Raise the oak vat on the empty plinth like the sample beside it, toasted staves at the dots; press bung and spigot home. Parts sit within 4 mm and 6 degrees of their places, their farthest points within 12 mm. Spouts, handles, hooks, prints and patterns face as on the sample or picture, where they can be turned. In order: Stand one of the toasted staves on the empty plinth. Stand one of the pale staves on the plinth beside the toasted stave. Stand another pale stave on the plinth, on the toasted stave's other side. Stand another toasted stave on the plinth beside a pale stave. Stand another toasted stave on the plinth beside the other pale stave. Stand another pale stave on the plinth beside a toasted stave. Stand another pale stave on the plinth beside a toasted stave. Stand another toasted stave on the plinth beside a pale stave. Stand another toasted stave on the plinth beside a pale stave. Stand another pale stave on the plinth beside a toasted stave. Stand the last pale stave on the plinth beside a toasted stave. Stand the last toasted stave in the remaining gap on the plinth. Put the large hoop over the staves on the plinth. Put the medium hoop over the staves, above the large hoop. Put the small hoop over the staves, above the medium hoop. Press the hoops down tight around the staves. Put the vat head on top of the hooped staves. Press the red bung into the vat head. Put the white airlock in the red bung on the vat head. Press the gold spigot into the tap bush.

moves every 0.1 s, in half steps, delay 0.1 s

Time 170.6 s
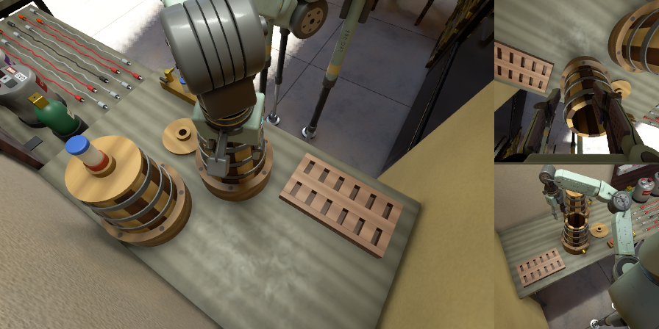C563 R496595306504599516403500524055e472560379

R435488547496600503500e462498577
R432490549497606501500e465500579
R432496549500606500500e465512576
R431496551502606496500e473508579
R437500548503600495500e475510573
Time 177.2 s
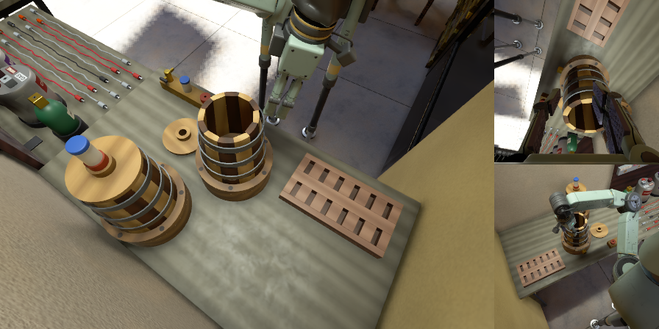C563 R517594334481598503484500401055e465562389

hold
R503504499
R510522499
R518542501498500495500
R513558505497494485500e474538513
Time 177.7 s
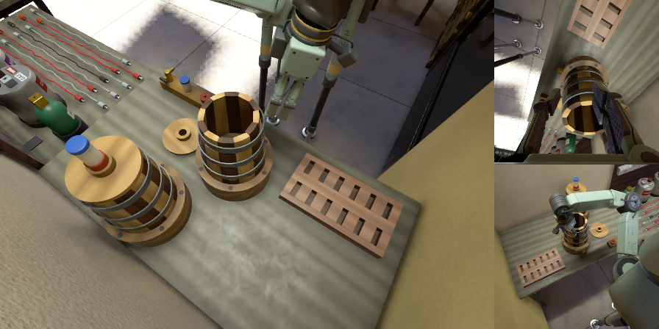C563 R518595333481598503485500401055e465563389

R500564512497488476500e463540541
R484556512498488478500e463538550
R477542508498492483500e470538543
R484554505498496478500e472538546
R495566502498500474500e474544543
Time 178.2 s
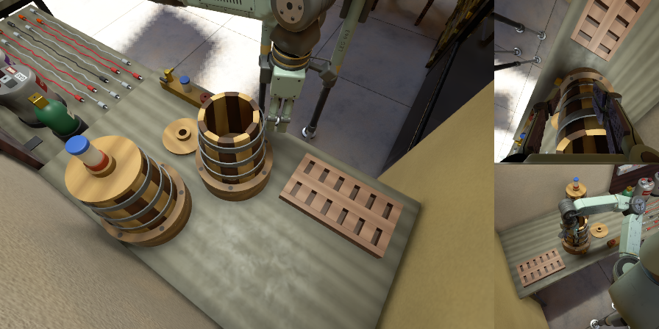C563 R517610336496600500493500400055e457573397

R500548500498500483500
R502526501
hold
hold
R505504503
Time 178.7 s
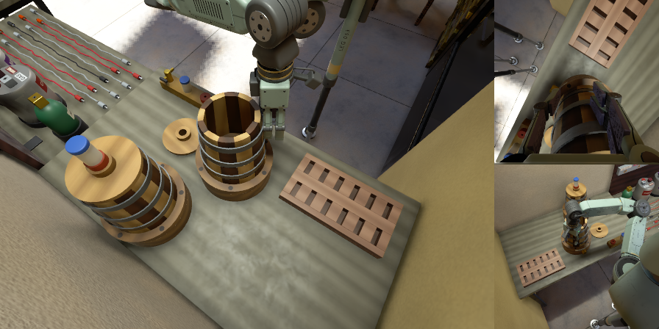C563 R517617335507600496494497400055e454578403

R511492501508502498500
R516498493509510505500
R517512482507518516500
R516528470507528529500
R512536466506532535500
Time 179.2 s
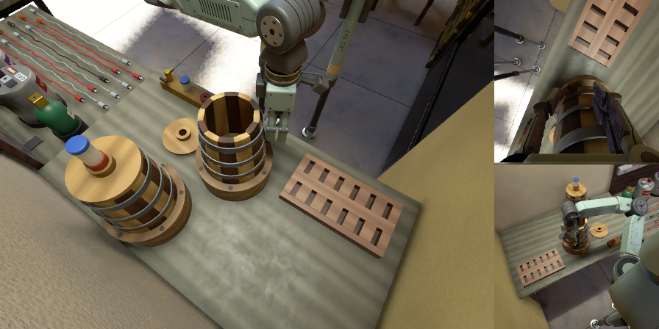C563 R519617334502600500487500401055e457573398

R503534474505528528500
R491530488505518516500
R489550496502508508500
R496570498
R500554500
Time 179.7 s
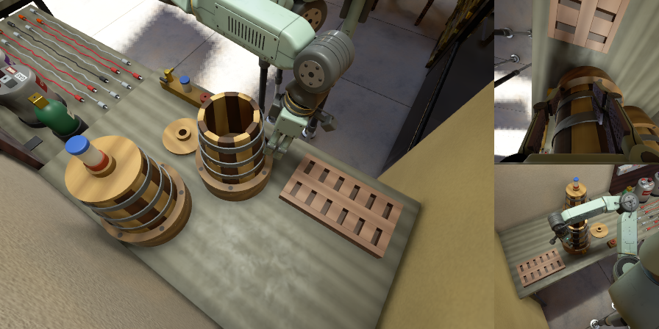C563 R519625328482598506468500405055e464566386

hold
R501520507
hold
R502516508
R508502507
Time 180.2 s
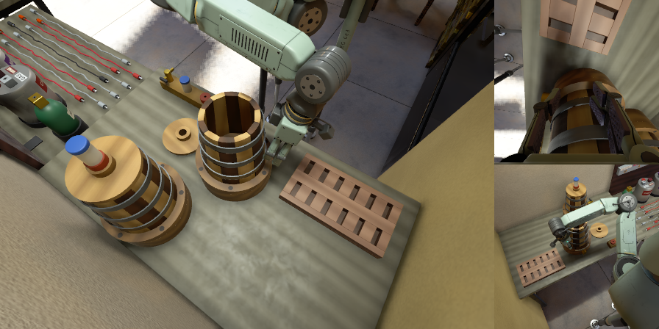C563 R519632327479598504468497405055e464567385

R512486500506504494507
R506466481504510493500
R494444462501518494500e507502483
R480422445500530496500e511504476
R467410436500540496500e519488478
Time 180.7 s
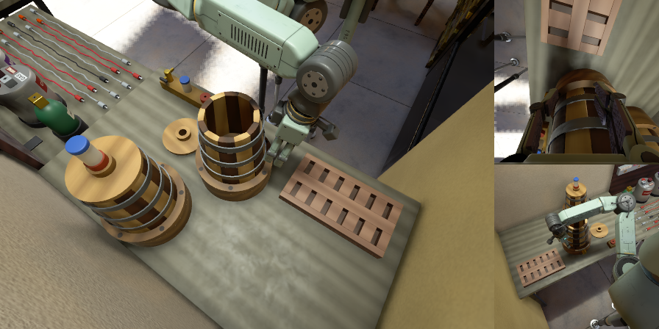C563 R520625324483598507462500408064e466566383

R452398434497546496500e523472488
R436396442495548497500e522464498
R419408460495548497500e514466512
R402420478495552497500
R388440500496552498500
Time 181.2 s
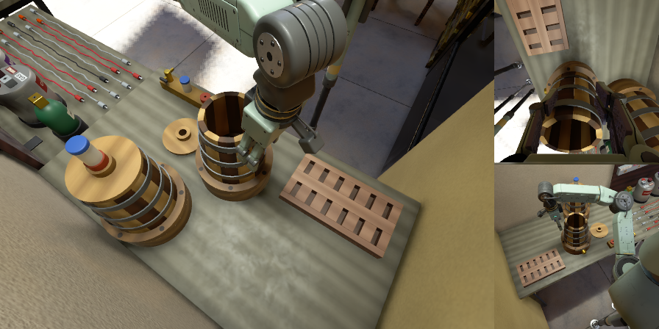C563 R508603310490599510432500427063e471560381

R377460516496552498500
R370484533494552499500
R375504545494552499500
R382526556496552500500
R394548563496550500500
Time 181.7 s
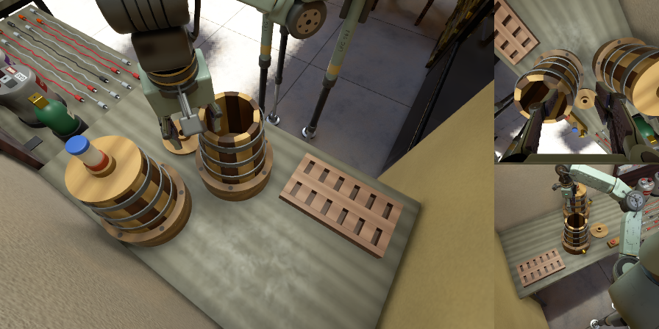C563 R475592314498600509404501471063e465558395

R418572566495548502500
R435588572495548502500
R456600576497546501500
R471604573497542501500
R480612573497540501500
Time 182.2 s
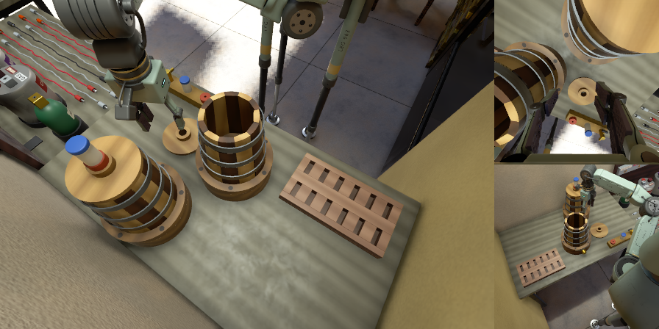C563 R454611332501600504401500515063e457565418

R488610571495538502500
R491612570495538502500
R494604565497534501500
R495586554499528502500
R499562538499520502500
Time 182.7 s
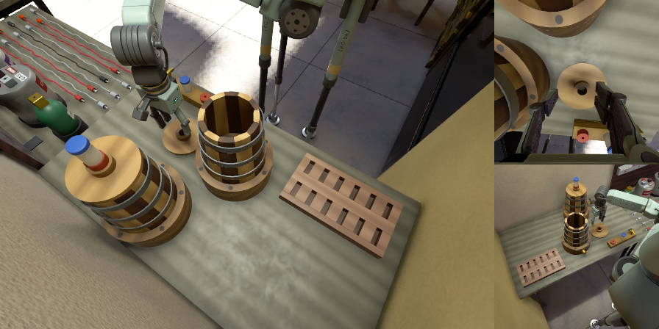C563 R451637349500600501411500545063e454576441

R500532521500510500500
hold
R498500499500500500500
hold
R500502500
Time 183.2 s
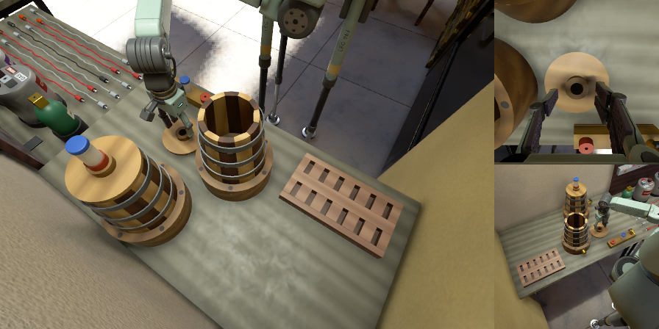C563 R451648356500600500417500556063e455578446

R500516500
R500530500
R500534500
R500530500
R500518500
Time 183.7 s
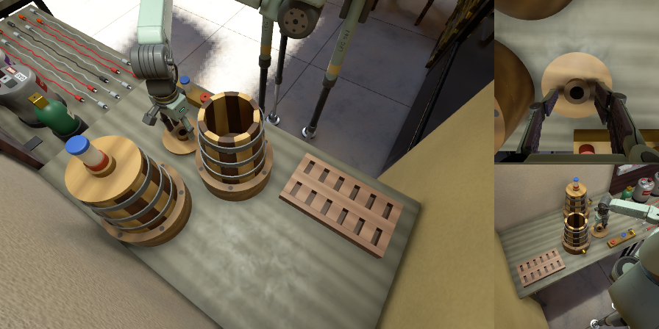C563 R451653356500600500417500556063e454581445

hold
hold
R500500500500500500460
R500500500500500500460
R500500500500500500460
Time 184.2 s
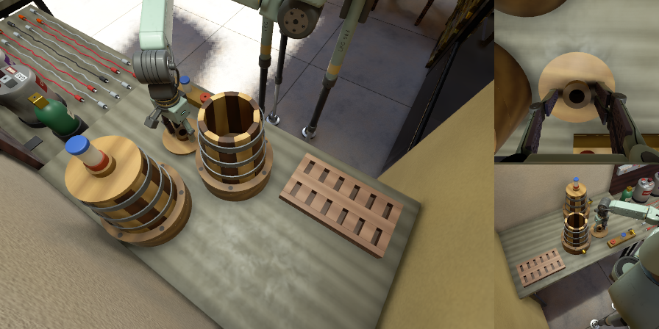C563 R451656356500600500417500556063e454582445

R500500500500500500460
R500500500500500500460
R500500500500500500490
R500500500500500500490
R500500500500500500490
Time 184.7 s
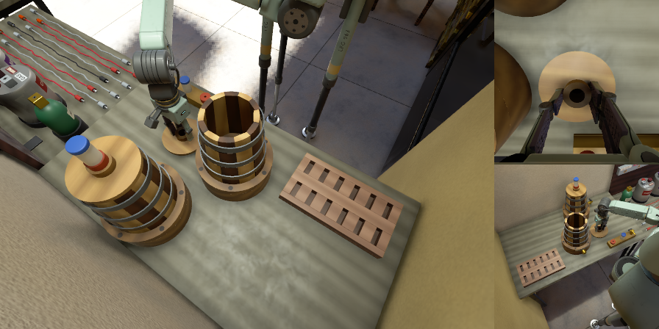C563 R451656356500600500417500556044e454582445

hold
hold
hold
hold
R500478500
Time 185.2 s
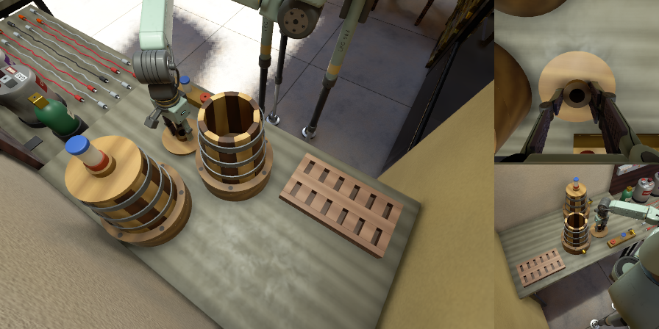C563 R451656356500600500417500556043e454582445

R500450500
R501416498
R502394496501500503500e513458498
R506378494503500504500e508470490
R507372492503500504500e507468483
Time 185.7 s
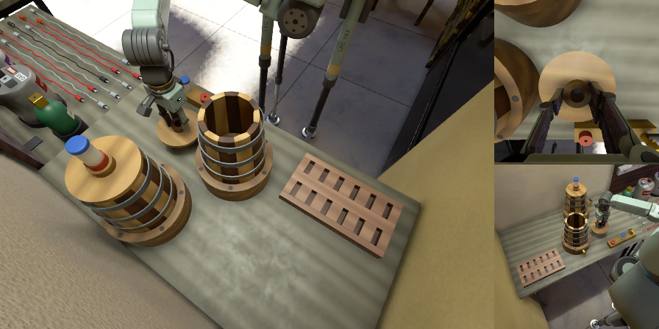C563 R451640355499600500417499556043e456575446

R511374492503500504500e512456479
R515370490503500504500e506468469
R522372485503500504500e504470459
R528378479504500502500e503472449
R544388470504500505500e505468437
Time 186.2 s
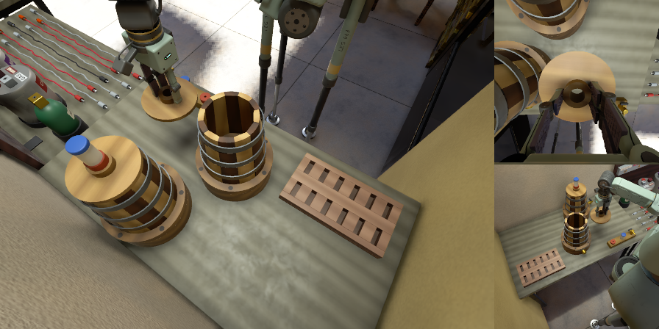C563 R454607353496600502417495556043e458567440

R561408460504500505500e507470429
R584440448504500505500e513464423
R599472441504500505500e517468420
R607498435e514480416
R604512436501500503500e516486417
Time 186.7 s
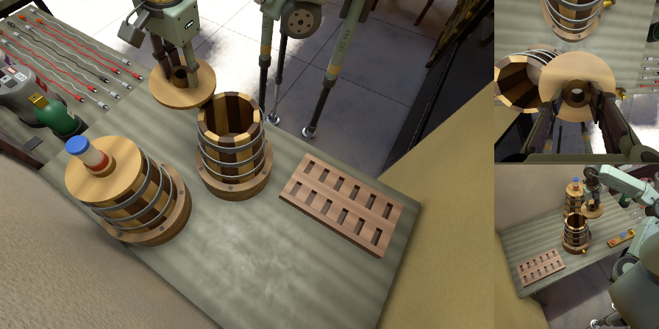C563 R472586342492599506417490556043e460558421

R584516448501500503500
R561514463
R533508482
hold
hold
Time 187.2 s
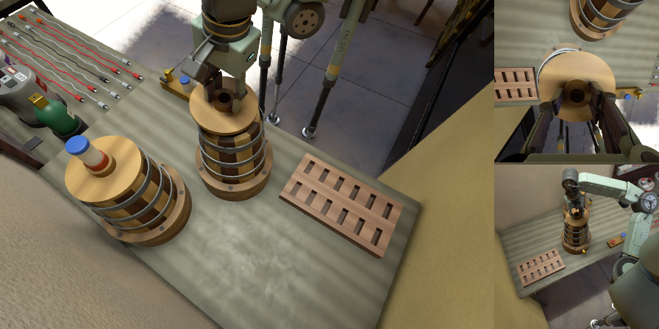C563 R491589330489599507418487555043e464554406

hold
R500510500
R500518500
R500516500
R500508500
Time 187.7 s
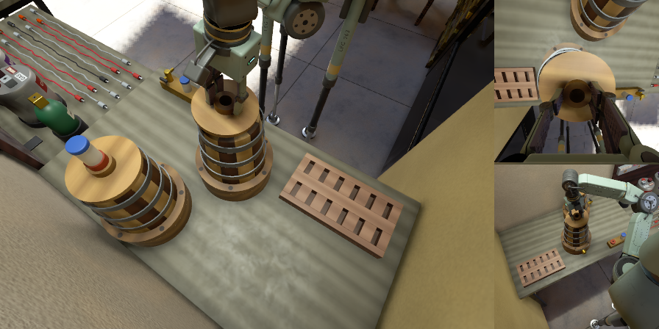C563 R491592330490599507418488555043e464555406

R506502497
R510500494
R511502492499498497500
R508504493498498495500
R504506497496500491500
